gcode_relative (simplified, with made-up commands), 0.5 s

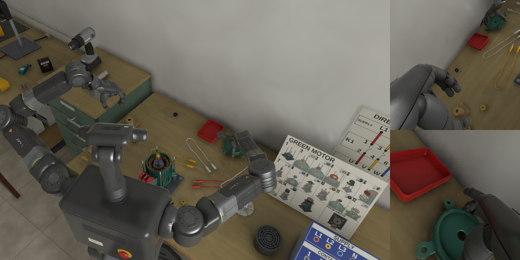R 653 -250 25, -2 10 -99, 99 13 -1, 96, tips 0 -7 121, 26 138 103, 5 109 126, -13 108 121, -37 120 88. L 422 249 351, 0 0 -100, -81 58 0, 42, tips 15 -18 124, 24 -75 125, 6 -76 126, -10 -40 66, -21 -39 59. Base. Camera -330 -319 1225, 64 18 -75, 32 -94 5

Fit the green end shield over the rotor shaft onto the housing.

T1 G91 G1 X-28.5 Y24.4 Z73.2 A0.5 B0.1 C10.4 S96.0
T2 G91 G1 X-0.3 Y-0.3 Z0.2 A0.0 B0.0 C0.0 S42.4
